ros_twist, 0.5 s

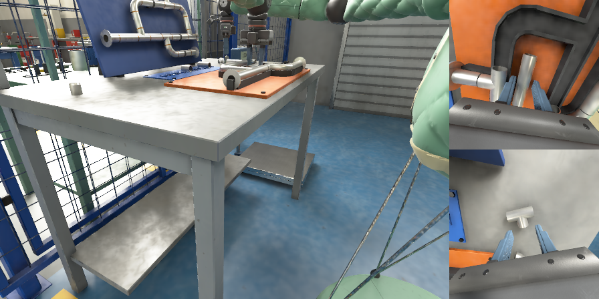R 988 -486 859, 0 0 -100, 53 -85 0, 46. L 698 -286 832, 0 0 -100, -99 -16 0, 34. Camera 182 568 943, 55 -72 -43, -79 -61 1

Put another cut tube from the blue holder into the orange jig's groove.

right_twist: {linear: {x: -0.001, y: 0.000, z: 0.001}, angular: {x: 0.00, y: 0.00, z: 0.00}}
right_gripper: {position: 0.046}
left_twist: {linear: {x: -0.001, y: 0.000, z: -0.003}, angular: {x: -0.01, y: 0.00, z: 0.00}}
left_gripper: {position: 0.000}
